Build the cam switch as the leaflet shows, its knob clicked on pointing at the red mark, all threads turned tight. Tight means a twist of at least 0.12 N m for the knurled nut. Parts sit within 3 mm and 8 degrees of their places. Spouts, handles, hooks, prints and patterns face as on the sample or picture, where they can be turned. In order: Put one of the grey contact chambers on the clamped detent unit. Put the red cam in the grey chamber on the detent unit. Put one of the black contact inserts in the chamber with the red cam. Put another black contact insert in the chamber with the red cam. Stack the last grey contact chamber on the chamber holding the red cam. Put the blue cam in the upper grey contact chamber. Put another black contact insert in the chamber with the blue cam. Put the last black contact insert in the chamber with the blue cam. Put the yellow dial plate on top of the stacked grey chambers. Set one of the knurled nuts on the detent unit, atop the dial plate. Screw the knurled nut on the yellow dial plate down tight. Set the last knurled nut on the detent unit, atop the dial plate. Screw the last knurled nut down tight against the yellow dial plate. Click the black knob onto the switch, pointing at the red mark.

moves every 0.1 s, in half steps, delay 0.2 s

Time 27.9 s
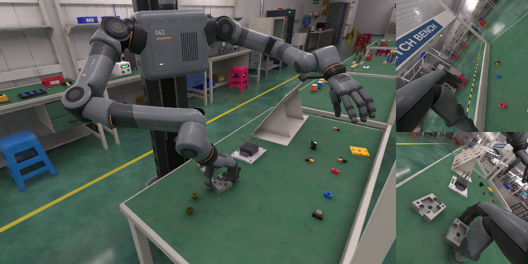C527 R511619388500600500586500552070t517504624i527590625m506590624r487540567e412553404 L615574411526592470510528595096t517513622i529394623m506393625r482393621e588535536

Rt500504500i500496500m500495500
hold
Rt500504500i500496500m500495500
Rt500504500i500496500m500495500
Rt500504500i500495500m500495500
Rt500504500m500495500
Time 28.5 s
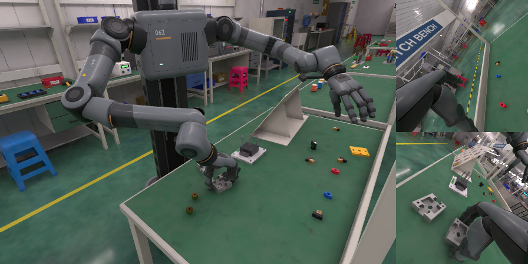C527 R511619388500600500586500552062t517507624i527586625m506585625r487540567e412553404 L615574411526592470510528595096t517513622i529394623m506393625r482393621e588535536

Rt500504500i500495500m500495500
Rt500504500i500495500m500495500
Rt500499500i500495500m500501500
Rt500501500i500499500m500499500
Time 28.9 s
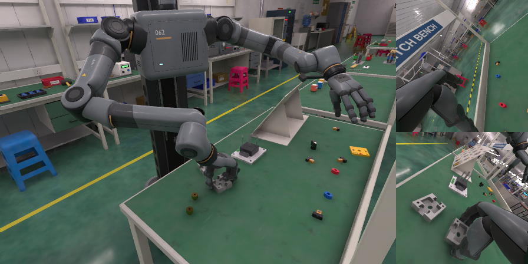C527 R511619388500600500586500552054t517511624i527582625m506581625r487540567e412553404 L615574411526592470510528595096t517513622i529394623m506393625r482393621e588535536

Rt500508499i500498499m500496499r500500499
Rt501517498i500495499m500492498r500500497
Rt501520498i499492499m500491498
Ri499491499r500500497
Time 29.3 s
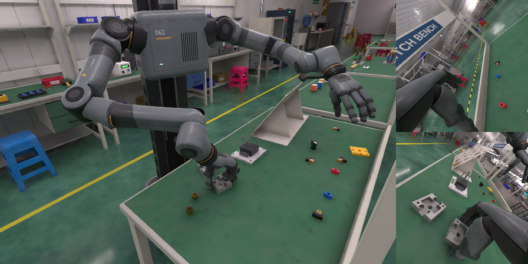C527 R511619388500600500586500552053t517510624i526579625m506580625r487540567e412553404 L615574411526592470510528595096t517513622i529394623m506393625r482393621e588535536

Rt501519498i499489499m500489498r500500497
Rr500500497
Ri499490499r500500497
hold
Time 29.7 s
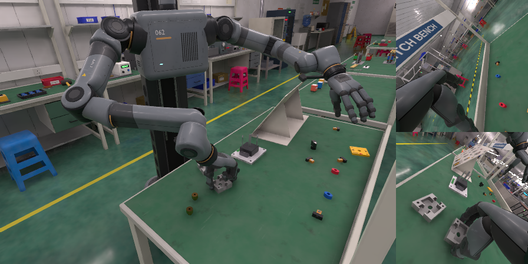C527 R511619388500600500586500552049t517512624i526578625m506578625r487541562e412553404 L615574411526592470510528595096t517513622i529394623m506393625r482393621e588535536

Rr500501497
R501488501
R504470507499504499500
R512462519498516494500t502520497r500501498
R522466534498526491500
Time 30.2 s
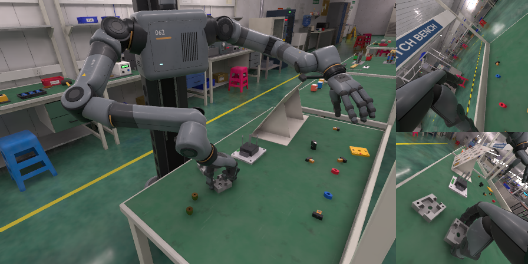C527 R512618388500600500586500552049t517512624i526578625m506578625r487541558e412553404 L615574411526592470510528595096t517513622i529394623m506393625r482393621e588535536

R527474543496532490500
R530476543495536488500
R531476544496536490500
R533474546499536493500
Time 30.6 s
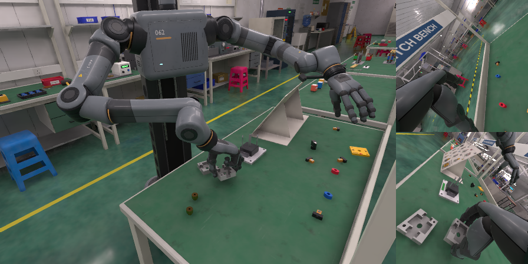C527 R516611394505600497593496536049t517512624i526578625m506578625r486542557e407554406 L615574411526592470510528595096t517513622i529394623m506393625r482393621e588535536

R533472546502536496500
R534470545504536496500
R533470543504538496500
R533470543506538498500
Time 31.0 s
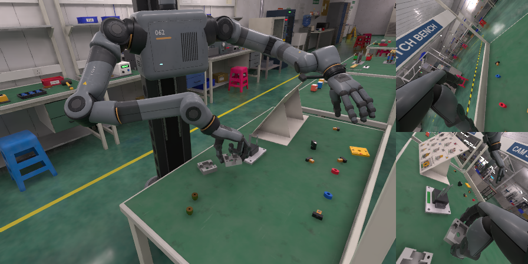C527 R522606403509599494599491513049t517512624i526578625m506578625r486542557e407563414 L615574411526592470510528595096t517513622i529394623m506393625r482393621e588535536

R533470543506536498500
R533468543504536496500
R533472543504536499500
R531478544504536502500
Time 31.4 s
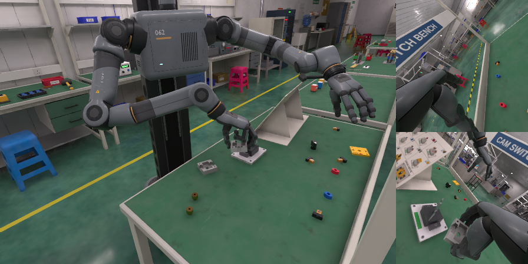C527 R530600412510599496598489484049t517512624i526578625m506578625r486542557e415572423 L615574411526592470510528595096t517513622i529394623m506393625r482393621e588535536

R533482543504536504500
R533488543505536509500e573504518
R533492540506534510500e570488494
R529496536506530510500e564482488
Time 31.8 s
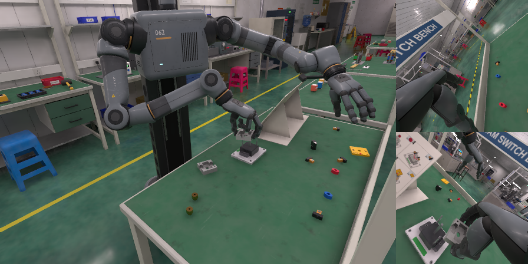C527 R537594422509599496590490458049t517512624i526578625m506578625r486542557e427577432 L615574411526592470510528595096t517513622i529394623m506393625r482393621e588535536

R522502528505522509500e550488496
R514512519504514504500e528496504
R508514509501508501500
hold
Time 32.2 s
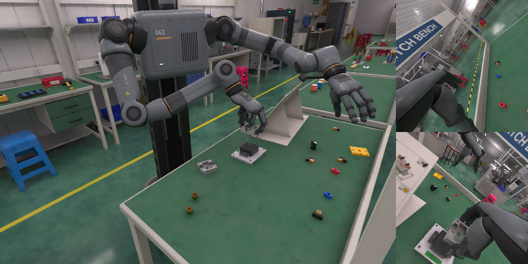C527 R544593431501600500576499435049t517512624i526578625m506578625r486542557e441575431 L615575411526592470510528595096t517513622i529394623m506393625r482393621e588535536

hold
R499500501
hold
hold
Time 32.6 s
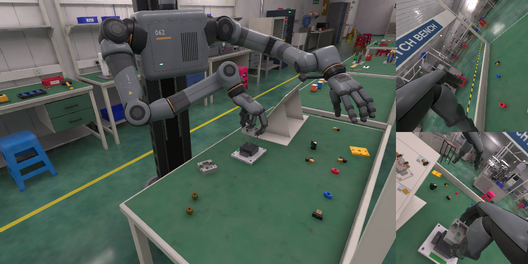C527 R545595432500600500574500432049t517512624i526578625m506578625r486542557e442575432 L615574411526592470510528595096t517513622i529394623m506393625r482393621e588535536

R496502498
R492504497
R492504497499500501500
hold
